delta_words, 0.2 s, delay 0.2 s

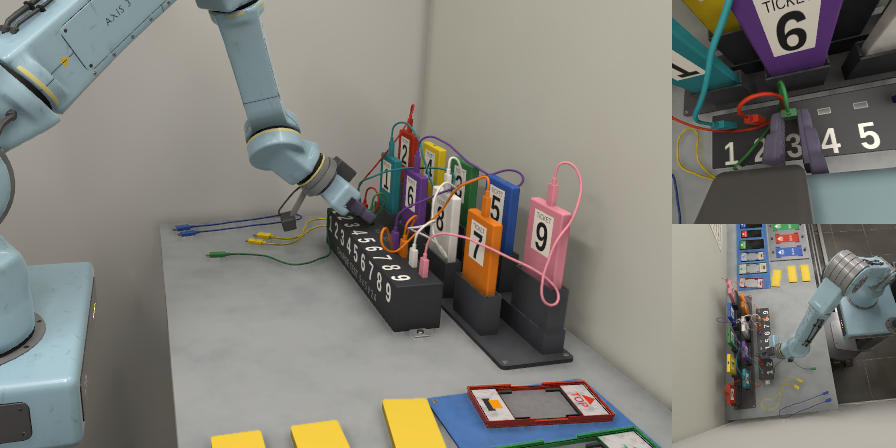R 55 327 1069, 75 63 21, 27 0 -96, 14. Base. Camera 1212, 1 31 95, 100 -3 0

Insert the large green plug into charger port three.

R away 1 tipleft 1 open 10 B500500500
